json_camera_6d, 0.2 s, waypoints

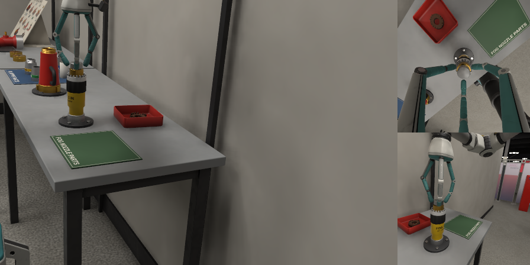R -358 -203 1194, -10 94 34, -68 18 -71, 46, tips 0 -29 200, 25 15 199, -25 14 200. Base. Camera 1189, 10 -94 -33
{"arm": {"position": [-0.358, -0.203, 1.194], "rotation": [0.725, 0.303, -0.619, -0.681, 0.179, -0.710], "gripper": 0.046, "thumb": [0.000, -0.029, 0.200], "index": [0.025, 0.015, 0.199], "middle": [-0.025, 0.014, 0.200]}, "base": [0.000, 0.000, 0.000]}

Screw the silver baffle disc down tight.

{"arm": {"position": [-0.358, -0.203, 1.194], "rotation": [0.987, 0.136, -0.085, -0.124, 0.319, -0.940], "gripper": 0.045, "thumb": [0.000, -0.029, 0.200], "index": [0.025, 0.015, 0.199], "middle": [-0.026, 0.014, 0.200]}, "base": [0.000, 0.000, 0.000]}
